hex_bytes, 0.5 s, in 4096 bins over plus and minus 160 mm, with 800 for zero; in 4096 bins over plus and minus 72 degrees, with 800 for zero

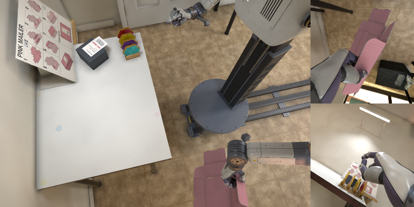R 60 866 821, -76 37 -53, -31 -93 -21, 0, tips 32 78 94, 29 110 121, 6 40 64, -10 38 58, -22 37 55. L 348 963 61, 62 55 -57, 56 -81 -16, 0, tips 17 -44 123, 21 -58 126, 4 -53 125, -12 -50 117, -28 -59 109. Camera 1761, -2 92 40, 100 2 0

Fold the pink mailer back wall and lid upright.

800800800800800800FFF800800800800800800800800800800800800800800800442AFC7CA89D83784EFFF800800800800800800800800800800800800800800800
